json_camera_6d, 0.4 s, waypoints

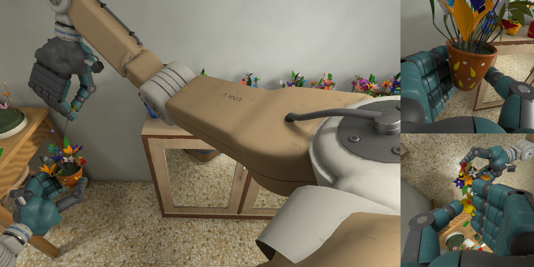R -368 -81 612, -29 84 46, -48 29 -83, 14, tips 0 -21 179, 43 19 183, 14 19 183, -14 19 183, -43 19 183. L -438 161 733, 21 -53 82, 98 11 -18, 56, tips 0 42 180, 43 -39 183, 14 -39 183, -14 -39 183, -43 -39 183. Camera 1553, 1 -71 -70
{"right": {"position": [-0.368, -0.081, 0.612], "rotation": [0.828, 0.463, -0.317, -0.480, 0.291, -0.828], "gripper": 0.014, "thumb": [0.000, -0.021, 0.179], "index": [0.043, 0.019, 0.183], "middle": [0.014, 0.019, 0.183], "ring": [-0.014, 0.019, 0.183], "little": [-0.043, 0.019, 0.183]}, "left": {"position": [-0.438, 0.161, 0.733], "rotation": [-0.007, -0.838, -0.545, 0.978, 0.108, -0.178], "gripper": 0.056, "thumb": [0.000, 0.042, 0.180], "index": [0.043, -0.039, 0.183], "middle": [0.014, -0.039, 0.183], "ring": [-0.014, -0.039, 0.183], "little": [-0.043, -0.039, 0.183]}}

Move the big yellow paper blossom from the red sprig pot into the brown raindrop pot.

{"right": {"position": [-0.393, -0.072, 0.594], "rotation": [0.854, 0.384, -0.353, -0.499, 0.405, -0.767], "gripper": 0.010, "thumb": [0.000, -0.019, 0.179], "index": [0.043, 0.018, 0.183], "middle": [0.014, 0.018, 0.183], "ring": [-0.014, 0.018, 0.183], "little": [-0.043, 0.018, 0.183]}, "left": {"position": [-0.438, 0.161, 0.731], "rotation": [-0.014, -0.833, -0.554, 0.976, 0.108, -0.187], "gripper": 0.042, "thumb": [0.000, 0.027, 0.177], "index": [0.043, -0.031, 0.182], "middle": [0.014, -0.031, 0.182], "ring": [-0.014, -0.031, 0.182], "little": [-0.043, -0.032, 0.182]}}
